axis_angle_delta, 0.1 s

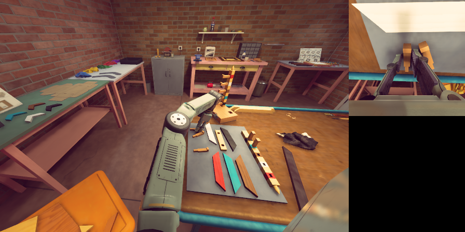R 694 -483 33, 13 22 -97, -86 51 0, 25. Base. Head -29 36. Camera 233 -42 577, 71 -39 -58, -48 -88 0

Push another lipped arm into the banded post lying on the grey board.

position: 0.0 0.0 0.0; rotation: -0.83 -0.01 -0.56 0.1; gripper: 0.0
base: 0.0 0.0 0.0
head: 0.1 0.0
